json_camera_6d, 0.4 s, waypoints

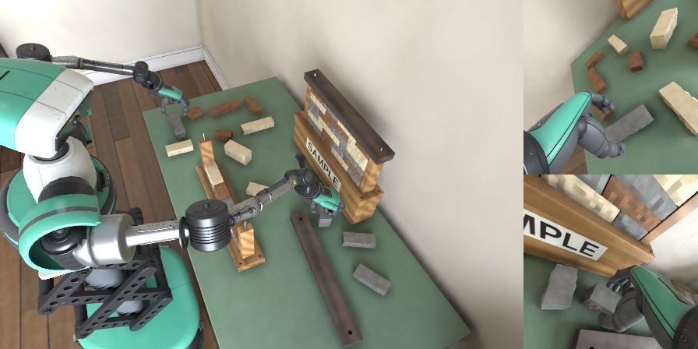R 208 118 1166, 0 63 77, 100 -2 2, 51, tips 15 14 124, 24 79 126, 6 79 126, -10 40 66, -22 39 60. L -357 -253 1440, -11 66 74, -92 22 -33, 64, tips 15 -7 125, 24 -86 126, 6 -87 125, -10 -40 66, -22 -40 59. Base. Camera 1837, 0 -63 -78
{"right": {"position": [0.208, 0.118, 1.166], "rotation": [-0.033, -0.773, 0.634, 0.999, -0.023, 0.025], "gripper": 0.051, "thumb": [0.015, 0.014, 0.124], "index": [0.024, 0.079, 0.126], "middle": [0.006, 0.079, 0.126], "ring": [-0.010, 0.040, 0.066], "little": [-0.022, 0.039, 0.060]}, "left": {"position": [-0.357, -0.253, 1.440], "rotation": [0.381, 0.716, -0.585, -0.918, 0.218, -0.331], "gripper": 0.064, "thumb": [0.015, -0.007, 0.125], "index": [0.024, -0.086, 0.126], "middle": [0.006, -0.087, 0.125], "ring": [-0.010, -0.040, 0.066], "little": [-0.022, -0.040, 0.059]}, "base": [0.000, 0.000, 0.000]}

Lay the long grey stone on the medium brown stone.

{"right": {"position": [0.208, 0.126, 1.177], "rotation": [-0.046, -0.773, 0.633, 0.999, -0.034, 0.031], "gripper": 0.041, "thumb": [0.015, 0.020, 0.124], "index": [0.024, 0.077, 0.126], "middle": [0.006, 0.076, 0.126], "ring": [-0.010, 0.040, 0.065], "little": [-0.022, 0.039, 0.060]}, "left": {"position": [-0.357, -0.253, 1.440], "rotation": [0.381, 0.716, -0.585, -0.918, 0.218, -0.331], "gripper": 0.064, "thumb": [0.015, -0.007, 0.125], "index": [0.024, -0.087, 0.126], "middle": [0.006, -0.087, 0.125], "ring": [-0.010, -0.040, 0.066], "little": [-0.021, -0.040, 0.058]}, "base": [0.000, 0.000, 0.001]}
